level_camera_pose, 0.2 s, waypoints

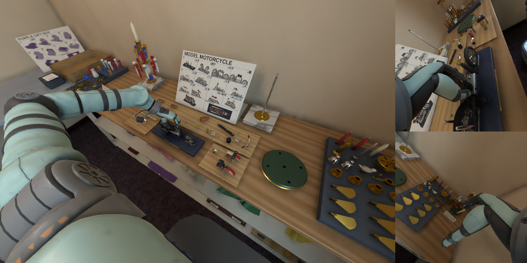R 557 215 -59, -1 100 0, 54 0 84, 81, tips 13 -10 103, 18 89 104, 3 90 105. L -157 504 458, 1 100 0, -100 1 -4, 16, tips 13 -26 104, 20 -55 106, 5 -53 105. Base. Head 33 44. Camera 1364, -5 77 64, 100 7 0
R639554235499600500554500584081t500500500i500500500m500500500 L461626365501600500400501496016t500500500i500500500m500500500 B500500500 E500500

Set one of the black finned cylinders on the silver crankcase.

L461626364501600500400501496001t501496499i499504499m500501500 E499500
